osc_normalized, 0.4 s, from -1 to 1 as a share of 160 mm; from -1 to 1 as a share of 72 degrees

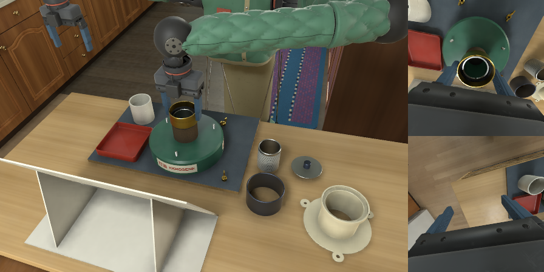R 653 -387 224, 0 0 -100, 0 100 0, 110. L 787 36 148, 1 -1 -100, 0 100 -1, 74. Camera 1367 336 663, -67 -29 -68, -34 94 -6

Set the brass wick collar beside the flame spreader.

[-0.001, 0.000, 0.000, 0.000, 0.000, 0.000, -1.00, -0.113, 0.256, 0.240, 0.002, 0.002, 0.000, -0.17]
